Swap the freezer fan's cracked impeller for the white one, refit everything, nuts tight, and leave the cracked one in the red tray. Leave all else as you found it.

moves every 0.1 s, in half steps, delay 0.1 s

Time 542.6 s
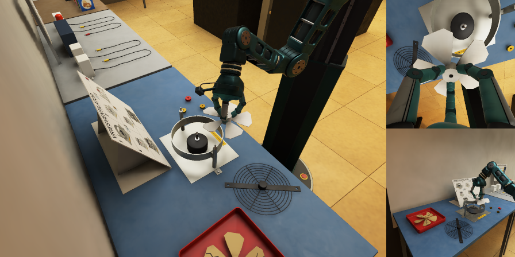C547 R520630392500600501530499596027t500479652i519511652m480512652e579604431

R416504514500510500500i473489485
R411512516500512500500i473489485
R420524517498512501500i473489485
R440542512499512503500i473489485
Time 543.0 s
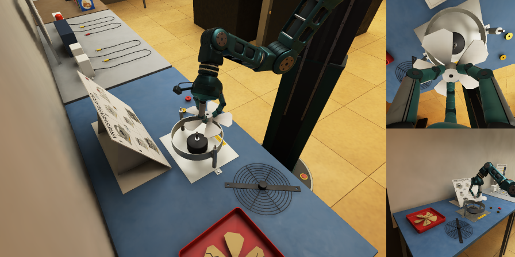C547 R503632394501600501536499593027t500479652i519511652m480512652e568600430

R464554508499510503500t499519491i473489485
R484552503501506502500i473489485
R494544501501504502500t499519491i473489485
R498534501i473489485
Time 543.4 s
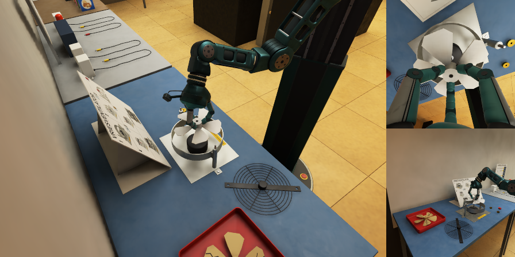C547 R496642396501600500542499591027t500479652i519511652m480512652e564598430

R500522500i473489485
R500510500i473489485
Ri473489485
Ri473489485
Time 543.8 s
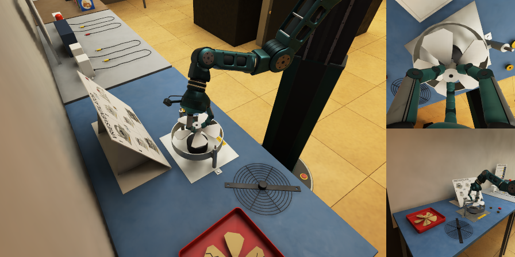C547 R495646396500600500543500590027t500479652i519511652m480512652e565599430

Ri473489485
Ri473489485m527485483
Ri473489485
Ri473489485
Ri473489485
R501500502i473489485
Ri473489485
R502504499i473490485
R502506499i473490485
R500510500i473490485
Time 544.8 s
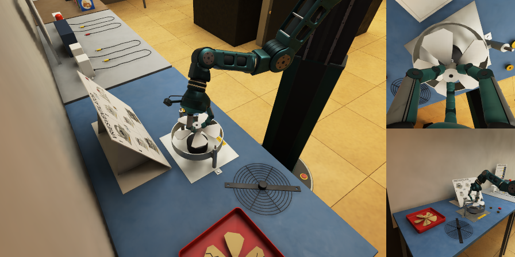C547 R496646396500600500543500590027t500479652i519511652m480512652e566599430

R500510500i473490485
R500512500i473490485
R500512500i473490485
R501510502i473490485
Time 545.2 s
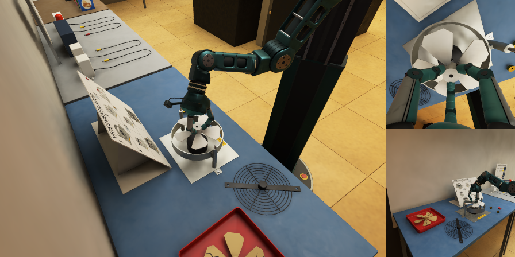C547 R496649396500600500543500591027t500479652i519511652m480512652e566599430

R501510502i473490485
R500510500i473490485
R500512500t499519491i473490486
R502514499i473490485
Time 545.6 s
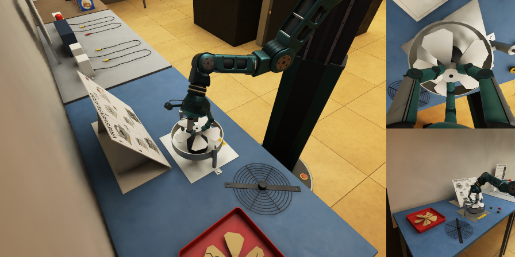C547 R495651396500600500543500591027t500479652i519511652m480512651e566599431

R500500500t499519491i473490486
Rt499519491i473490486
Rt499519491i473490486
Ri473490485
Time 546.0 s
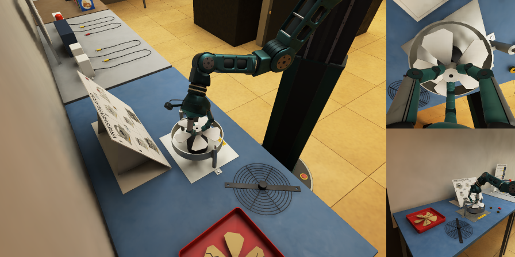C547 R495651396500600500542500591027t500479652i519511652m480512651e566599431

Ri473490485
Ri473490485
Ri473490485
R502496499i473490485
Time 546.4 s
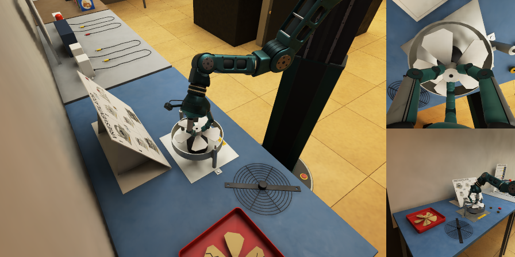C547 R495651396500600500543500591027t500479652i519511652m480512651e566599431

R503494501i473490485
Ri473490485
Ri473490485
R503502501t499519491i473490485
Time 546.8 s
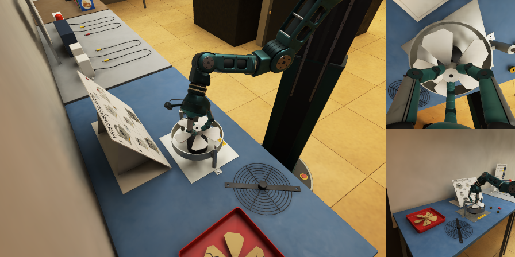C547 R496650396500600500543500590027t500479652i519511652m480512651e566599431

R503506501t499519491i473490485
R503510501t499519491i473490485
R502512499t499519491i473490486
R503516501t499519491i473490486
